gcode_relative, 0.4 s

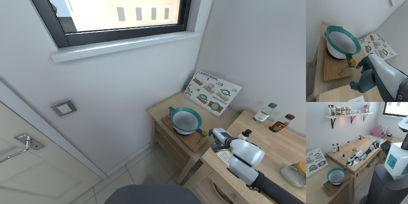R 378 -350 154, 19 -2 -98, 98 -1 19, 28, tips 15 17 124, 15 76 125, 6 44 74, -10 40 66, -21 39 60. Base. Head 0 41. Camera 76 -6 719, 75 0 -66, 0 -100 0

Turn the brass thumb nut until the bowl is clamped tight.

G91 G1 X25.2 Y10.5 Z7.3 A0.0 B4.3 C8.7 S27.6
